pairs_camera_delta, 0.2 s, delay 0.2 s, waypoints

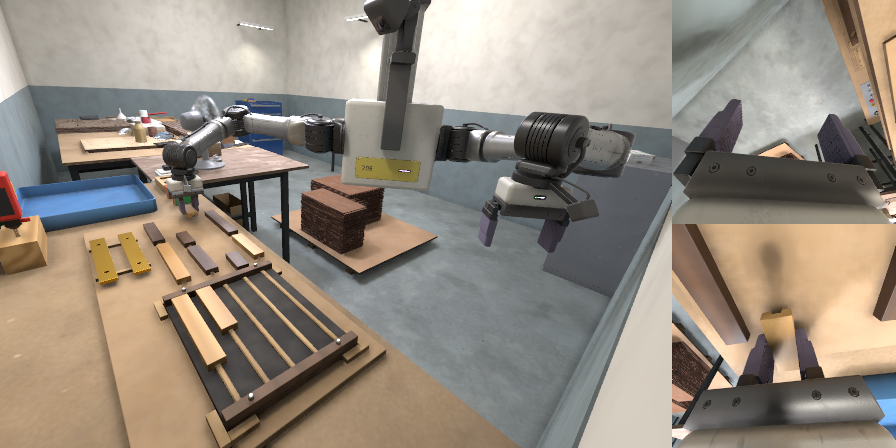R -489 -52 999, -5 91 41, -76 23 -60, 29. L 318 26 530, -5 91 41, -99 -9 8, 94. Base. Camera 436, 5 -91 -41

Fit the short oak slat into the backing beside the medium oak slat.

R: position x=+20 y=-17 z=-39 rotation rx=+0.3 ry=-0.5 rz=+0.0 grip=-29 | L: position x=+0 y=+1 z=+0 | base forward=+0 left=+0 turn_left=+0.0
